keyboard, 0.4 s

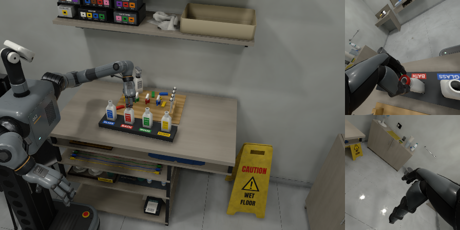R -368 841 646, 0 100 0, 99 0 -16, 96, tips 17 -13 122, 29 106 123, 6 107 125, -18 107 121. L -228 1046 1465, -4 100 6, -32 -7 94, 29, tips 16 -21 124, 25 -66 125, 6 -66 125, -14 -43 56. Base. Camera 2051, 2 61 79, 100 -4 0

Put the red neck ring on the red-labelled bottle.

L> d1 f9 s1 k4 l3 x15
